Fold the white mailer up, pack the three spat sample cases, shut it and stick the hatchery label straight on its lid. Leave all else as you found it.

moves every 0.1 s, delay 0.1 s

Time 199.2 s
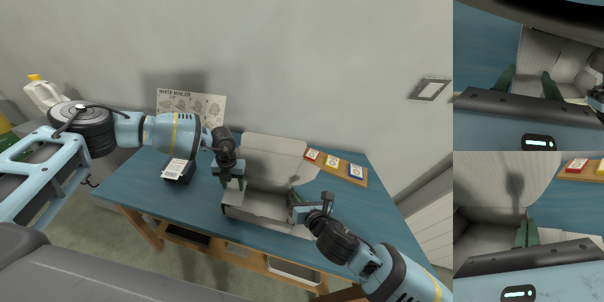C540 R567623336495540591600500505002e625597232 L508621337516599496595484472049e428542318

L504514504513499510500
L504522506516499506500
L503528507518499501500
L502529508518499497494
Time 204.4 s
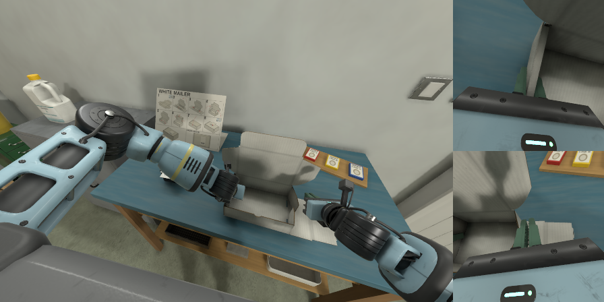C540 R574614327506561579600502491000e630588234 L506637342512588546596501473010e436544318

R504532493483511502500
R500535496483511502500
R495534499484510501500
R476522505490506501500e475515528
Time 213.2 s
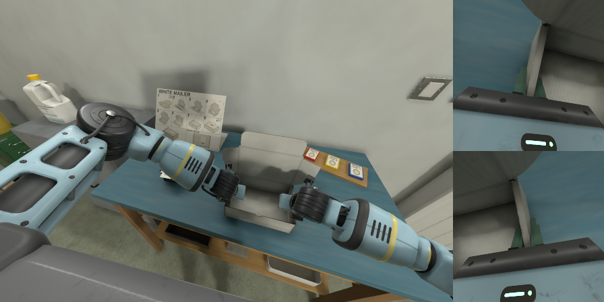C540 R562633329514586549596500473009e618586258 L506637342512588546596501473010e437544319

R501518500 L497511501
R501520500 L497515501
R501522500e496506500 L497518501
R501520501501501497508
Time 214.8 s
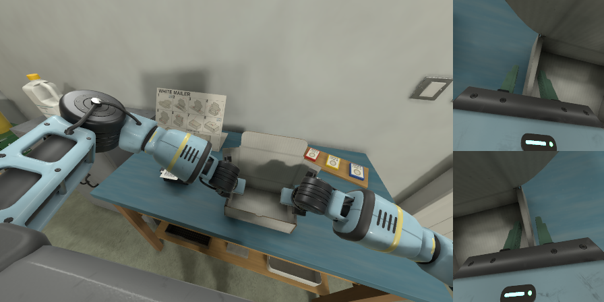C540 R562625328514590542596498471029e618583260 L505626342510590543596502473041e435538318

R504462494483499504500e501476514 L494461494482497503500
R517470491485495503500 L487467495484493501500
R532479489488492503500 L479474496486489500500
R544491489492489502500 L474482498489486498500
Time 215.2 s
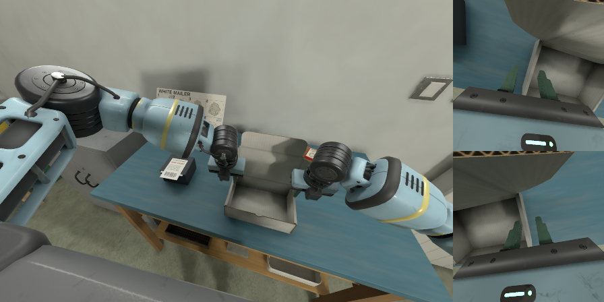C540 R567610325508597521597497477029e619574265 L501610340504598521598500481041e430527316

R549499491495487501540 L473487500492484497500
R550503493495487500540 L472491501493483497500
R551502495496487500540 L471491501493483497500e473496492
R551503496496487500540 L471491501494483497500
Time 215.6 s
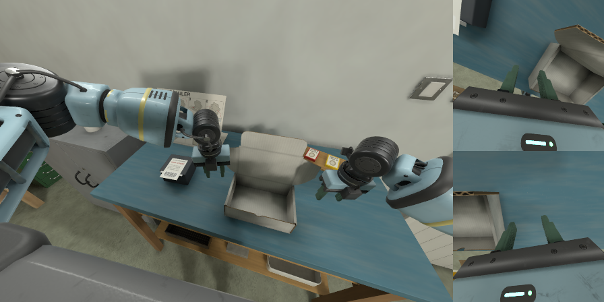C540 R587608322504599514600497496059e630569254 L489604340505599511600494505041e418525313

R552504497496486500540 L471490501494483497500
R551504499496486500529 L472490501493483497500
R552504500497487500500 L472490502493483497500
R550504501497487500500e506491491 L472491502494484497500
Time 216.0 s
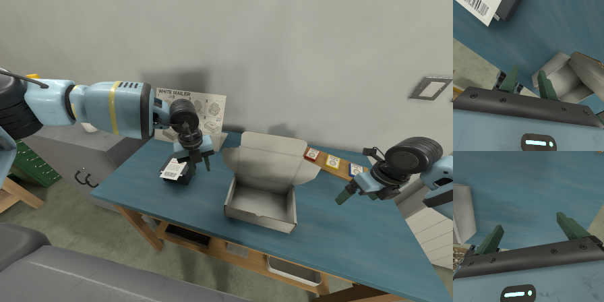C540 R609609321501600509599497516110e636565245 L477599340509600503595491530041e405524308

R552504501496486499500 L471491501494483497500
R551504502496486499500 L472490501493483497500
R551504502497487499500 L472490502493483497500
R552504502497486499500 L472490502494483497500e479499485
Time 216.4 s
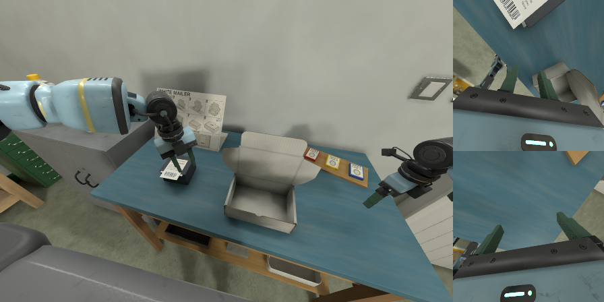C540 R631611322500600504593499536110e638562243 L465595340513599497584490554041e394525302

R549503501497487499500 L475491501494485498500
R531502500498492500500 L484494500496491499500
hold
hold
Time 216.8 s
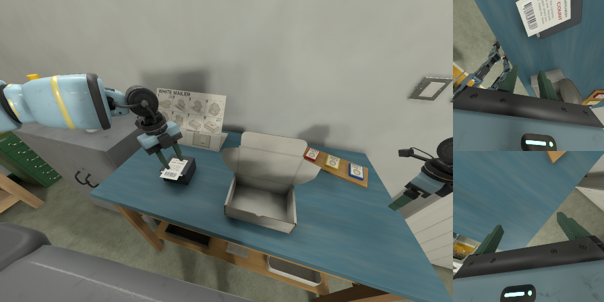C540 R648612322499600500587501549110e637561245 L456592341517598493572492569041e387525297

R500501500500500499500 L500501501500500500500
R500501500
L500501500 B500498502
B500494506
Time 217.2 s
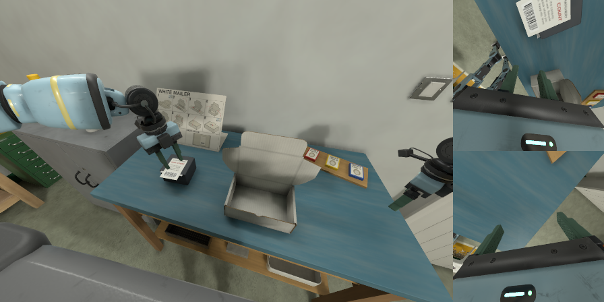C540 R648612322500600500587500549110e637561245 L456592341517598493572492569041e387525297

B500489511
B500484515
B500480518
L501500500 B500476522
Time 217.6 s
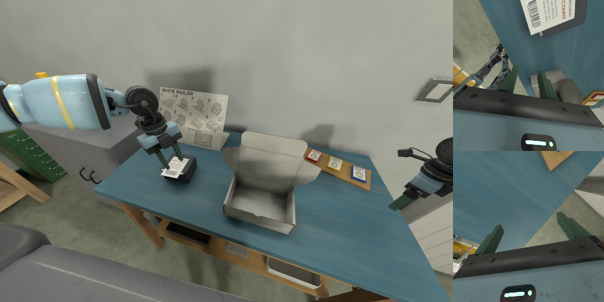C540 R647612322500600500587500549110e636561245 L456592341517598493572492569041e386525298

B501473525
B501470528
B501467531
B501465533
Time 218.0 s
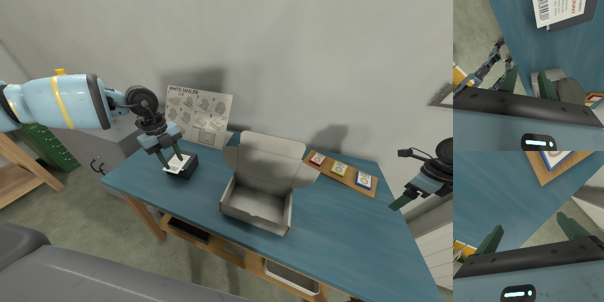C540 R647612322500600500587500549110e635561244 L456592341517598493572492569041e386525299

B501463535
B501463535
B501462536
B501462536
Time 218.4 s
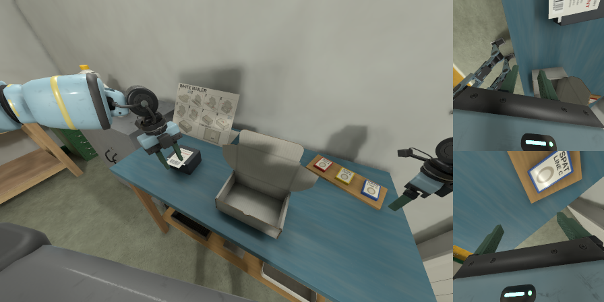C540 R647612322500600500587500549110e635561244 L456592341517598493572492569041e386525299

B501462536
B501464534
B501466532
B501468530
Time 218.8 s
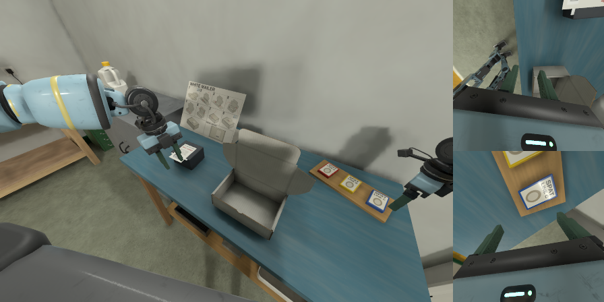C540 R647612323500600500587500549110e635561245 L456592341517598493572492569041e386525299

B501471528
B501474525
B500477521
B500481517
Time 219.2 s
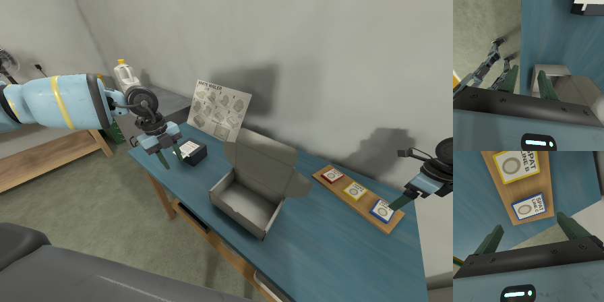C540 R647612322500600500587500549110e635561245 L456592341517598493572492569041e386525298

B500486514
B500490510
hold
hold
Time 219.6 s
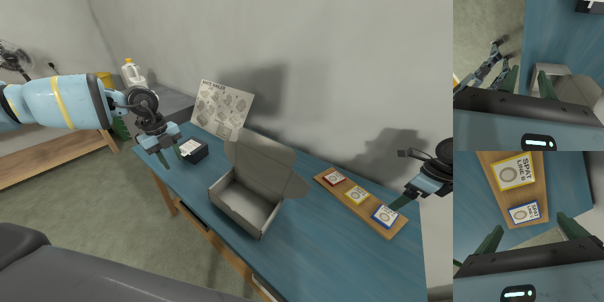C540 R647612322500600500587500549110e636561245 L456592341517598493572492569041e386525297

hold
hold
hold
hold
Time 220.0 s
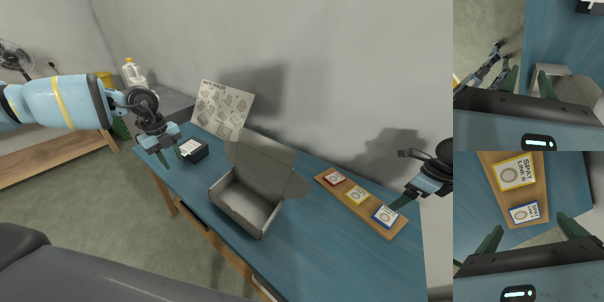C540 R647612322500600500587500549110e637561246 L456592341517598493572492569041e387525297

R498517494500496500500
R496534489500493500500
R496544490500494500500
R498541494500497500500
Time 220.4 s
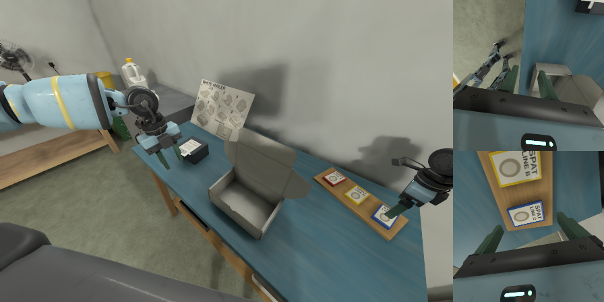C540 R647622320500600500584500555110e637564243 L456592341517598493572492569041e387525297

R499531497
R500519499500499500500
R500508500
hold
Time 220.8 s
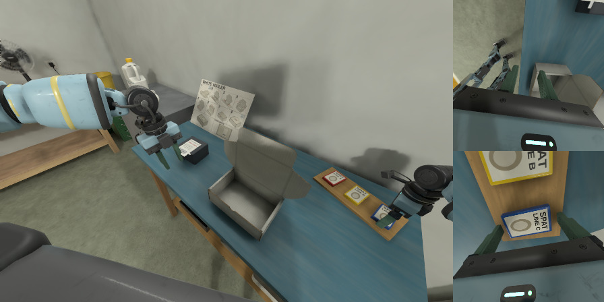C540 R646633319500600500582500557110e636569242 L456592341517598493572492569041e387525297

R500500500
R500500500500500500460
R500500500500500500460
R500500500500500500467
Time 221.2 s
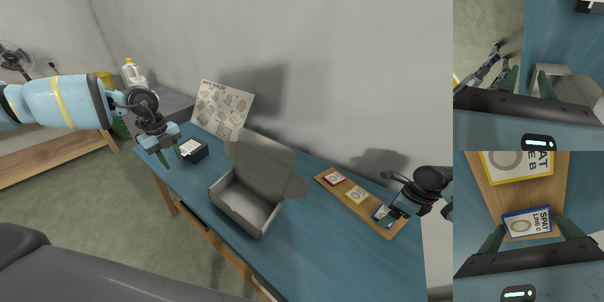C540 R646633319500600500582500557094e636569242 L456592341517598493572492569041e387525297

hold
hold
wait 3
R496479499
R489460498
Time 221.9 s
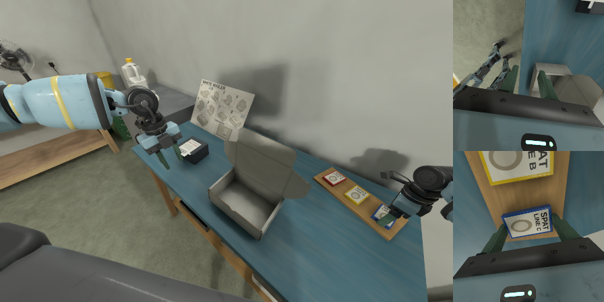C540 R646633318500600500582500557089e636569242 L456592341517598493572492569041e387525297

R473463495500498500500
R458479489500497500500e507491488
R450489485500496500500
R450492482500496501500
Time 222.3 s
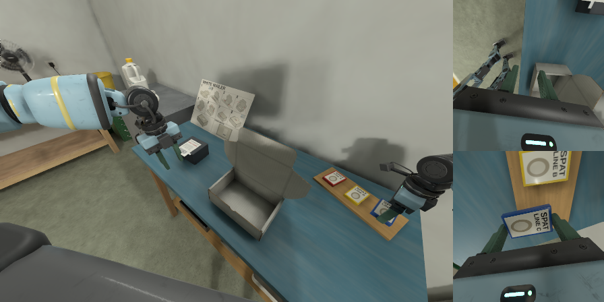C540 R633619315501600501581498559089e639564238 L456592341517598493572492569041e387525297

R450493479500497501500
R450494478500497500500
R450494478499496500500
R450494478499496500500
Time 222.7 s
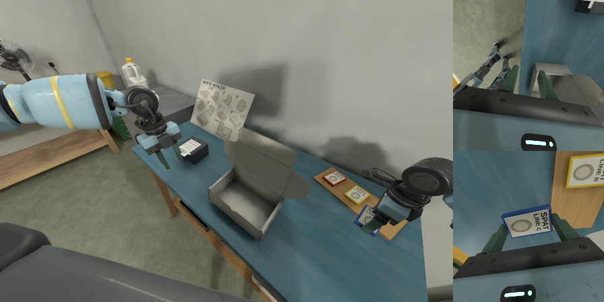C540 R612616306502600502578497563089e640564234 L456592341517598493572492569041e387525297

R449494480500497501500
R448494482500497501500
R448494486500496500500e491506521
R447494490500496499500
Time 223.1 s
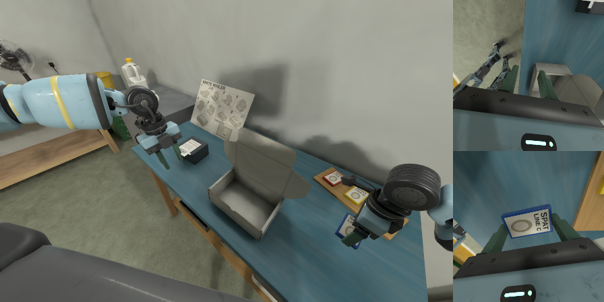C540 R591614298502600502574497567089e639566236 L456592341517598493572492569041e387525297

R447493497500496500500
R448494504500496500500
R449494513500496500500e471504547
R451494520500497500500e469496548
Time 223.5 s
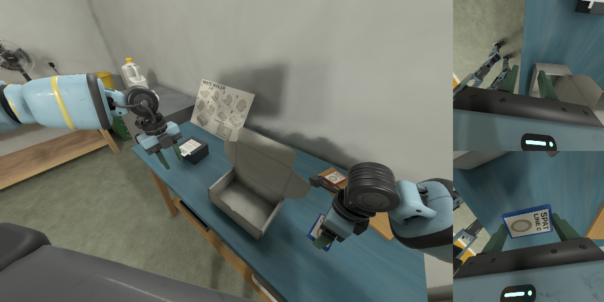C540 R568611297503600503570496571089e631570250 L456592341517598493572492569041e387525297

R453494525500497500500e467489546
R456495529501497499500e465487542
R460496535501497499500e463490538
R463499538501497500500e462495532
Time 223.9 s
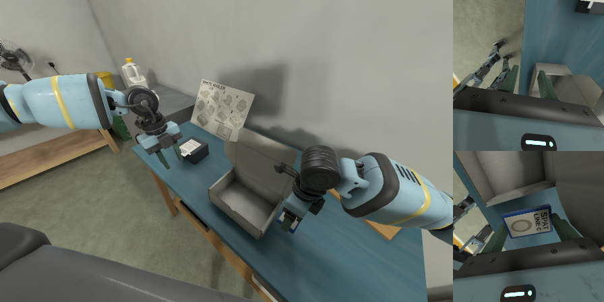C540 R548609308504600503567495574089e617567270 L456592341517598493572492569041e387525297

R469509535
R476517529501499500500
R487515516501499500500
R496505506
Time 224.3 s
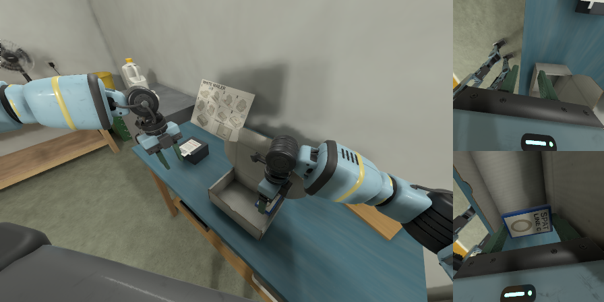C540 R535613322504600503565495576089e602567281 L456592341517598493572492569041e387525297

hold
hold
R492517499
R485535498
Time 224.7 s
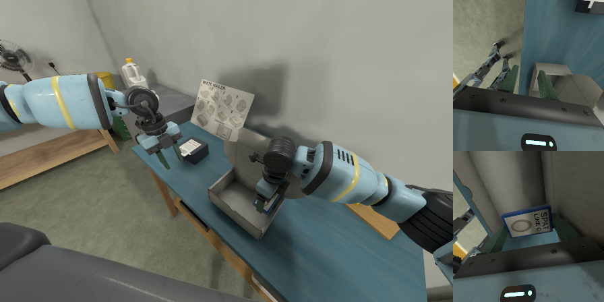C540 R535614323503600504565495576089e600568282 L456592341517598493572492569041e387525297

R488545498
R496542500
R500533499
R501521499
